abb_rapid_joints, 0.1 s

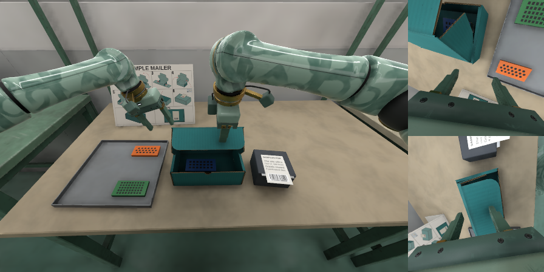R joints 113 21 -86 97 123 -113 23, 539 -53 1010, 25 1 -97, -97 1 -25, 58. L joints 108 35 -90 78 131 -90 67, 621 156 968, 11 -34 -94, 4 94 -33, 76. Torso joints 240. Base. Head 0 41. Camera 193 0 1282, 76 0 -65, 0 -100 0
T_ROB_R: MoveAbsJ [112.6,20.9,-86.2,96.5,123.5,-112.9,23.0], vmax, fine, tool0;
T_ROB_R: g_MoveTo 58.3;
T_ROB_L: MoveAbsJ [107.6,35.3,-90.3,77.7,130.7,-90.3,66.8], vmax, fine, tool0;
T_ROB_L: g_MoveTo 75.7;
Set_torso [240.2];
Set_base [0.0,0.0,0.0];
Set_head [0.1,40.9];

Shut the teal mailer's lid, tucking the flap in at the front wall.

T_ROB_R: MoveAbsJ [112.4,20.9,-86.2,96.5,122.9,-112.8,22.9], vmax, fine, tool0;
T_ROB_R: g_MoveTo 58.0;
T_ROB_L: MoveAbsJ [106.1,24.6,-90.8,65.2,134.2,-93.0,66.6], vmax, fine, tool0;
T_ROB_L: g_MoveTo 80.7;
Set_head [-0.1,41.0];
